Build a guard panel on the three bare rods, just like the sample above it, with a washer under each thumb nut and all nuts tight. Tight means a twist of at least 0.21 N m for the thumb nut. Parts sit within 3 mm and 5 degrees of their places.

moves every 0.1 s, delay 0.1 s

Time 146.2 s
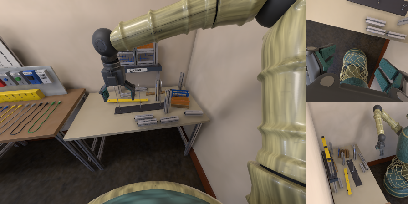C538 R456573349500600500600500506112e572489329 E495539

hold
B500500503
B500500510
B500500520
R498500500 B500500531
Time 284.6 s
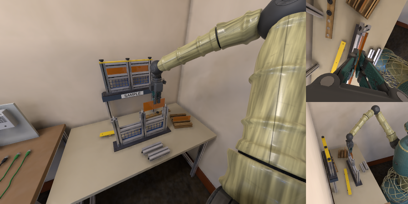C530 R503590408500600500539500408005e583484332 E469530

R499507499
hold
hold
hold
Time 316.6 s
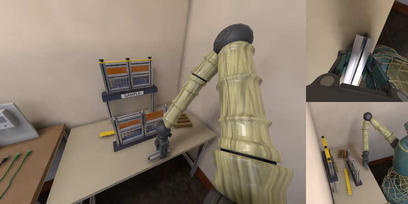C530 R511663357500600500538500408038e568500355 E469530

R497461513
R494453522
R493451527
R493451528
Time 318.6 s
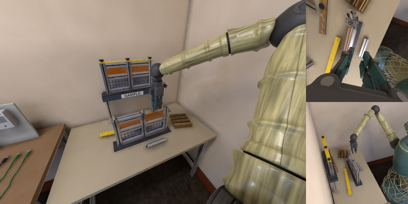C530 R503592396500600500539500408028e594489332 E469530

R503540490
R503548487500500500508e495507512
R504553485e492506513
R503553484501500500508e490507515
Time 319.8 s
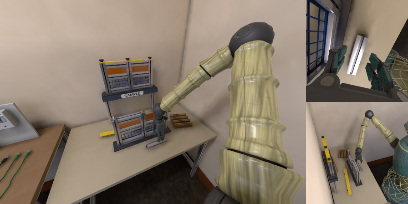C530 R506648381500600500538500408064e580499350 E469530

R499499500
R499499500
R500501500
R500509499
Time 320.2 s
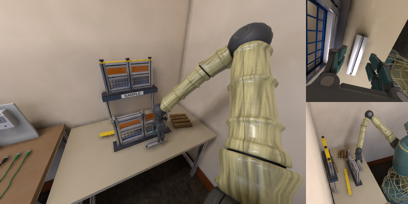C530 R506648381500600500538500408064e579500351 E469530

R500519499501501500500
R499527500
R499528500
R500523499
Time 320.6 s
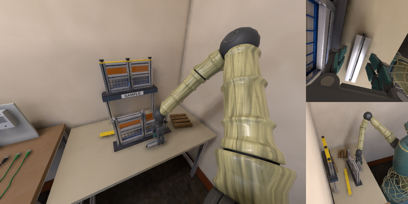C530 R506657381500600500538500407064e575502355 E469530

R500516499500500500500
R500507500
hold
R499500499
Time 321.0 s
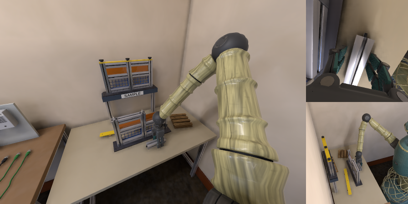C530 R506663381500600500538500407064e570506359 E469530

R499500499500500500463
hold
hold
hold
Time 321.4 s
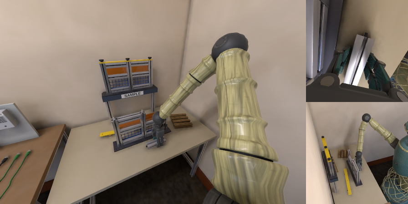C530 R506663381500600500538500407039e570506360 E469530

hold
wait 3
R500489500
R500477501
R499463503e522485481
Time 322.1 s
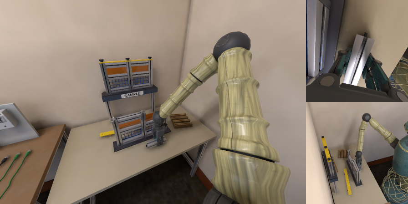C530 R506662380500600500538500407038e571505358 E469530

R498453505e525483477
R497449506e527485476
R497449507e525487477
R498449508e523488477
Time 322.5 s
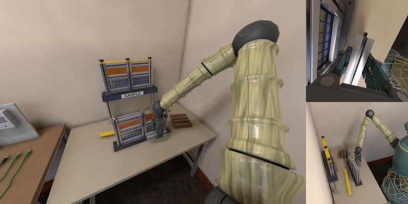C530 R506641383500600500538500407038e582498349 E469530

R498449508e521490478
R498449508e518491480
R497450510500499500500e514491482
R496450512e510492484
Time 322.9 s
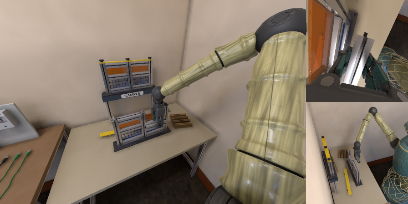C530 R505622386500600500538500407038e591494339 E469530

R496451514e507493486
R496454515e504494489
R496459515e501495493
R496469512e499496496
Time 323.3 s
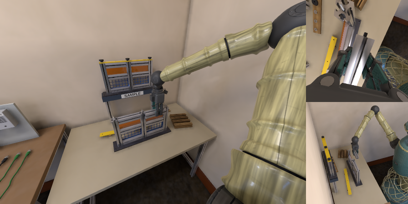C530 R504599393500600500538500408038e594490333 E469530

R498480508e498497498
R499490504
hold
hold
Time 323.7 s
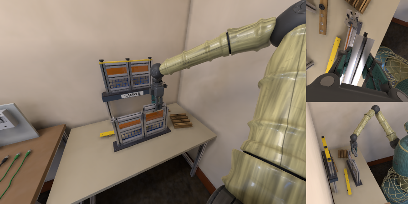C530 R503592396500600500538500408038e594489331 E469530

hold
R499504509
R498509518
R498513526
R499514526
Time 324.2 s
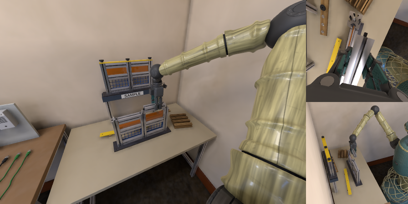C530 R503594400500600500538500408038e593491334 E469530

R500512517
R500510508
R499508502
R499507500
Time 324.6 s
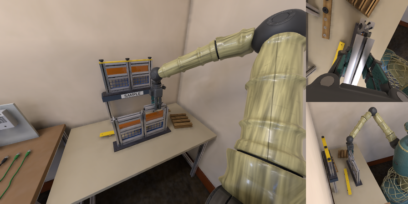C530 R503600408500600500538500408038e590494340 E469530

R499509499e496501503
R499511499e495501503
R500512499
R500512499
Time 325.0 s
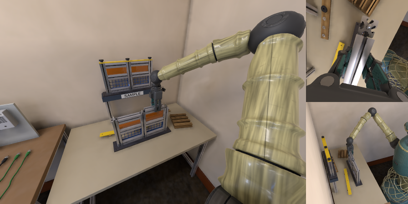C530 R503605408500600500538500408038e588495342 E469530

R500511499
R500510499
R499505499
hold
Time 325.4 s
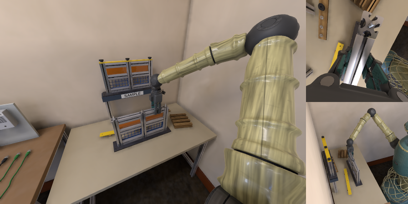C530 R503610408500600500538500408038e588496343 E469530

R500500500
R500500500
R500501500500500500516
hold
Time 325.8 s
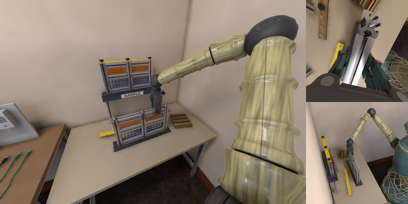C530 R503610408500600500538500408038e588496344 E469530

hold
hold
R500497499
R500487499
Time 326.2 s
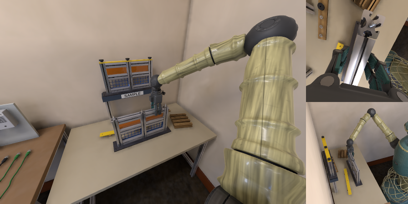C530 R503611408500600500538500408054e588497344 E469530

R497476500
R486470505500500500504e490491496
R473472511499501500500e476490502
R460484516499502499500
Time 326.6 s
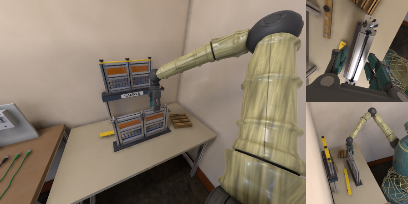C530 R499600410500600500538501408058e587494342 E469530

R452497520500503499500
R450507519500503500500
R449514516500503501500
R452523510501502501500e452508519
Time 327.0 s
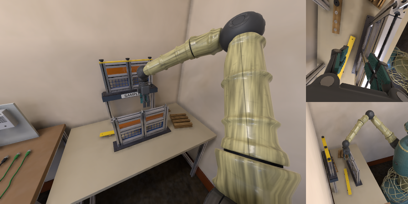C530 R479600419501600499534499406058e568493350 E469530

R456532505501502501505e455510517
R462539499501503501500e460513516
R467545495500503501500e463515515
R470548493500502501500
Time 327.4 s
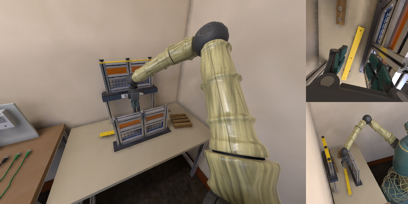C530 R461615421500600499531499405063e549498358 E469530

R471547492501502500500
R471547492501503500500
R471547492501503501500e464521512
R474546493500502501503e466521510
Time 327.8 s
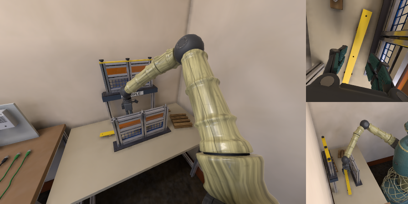C530 R448635418501600499527499404063e533507365 E469530

R476543493500502501500
R481533494501502501497
R487522495
R495510498
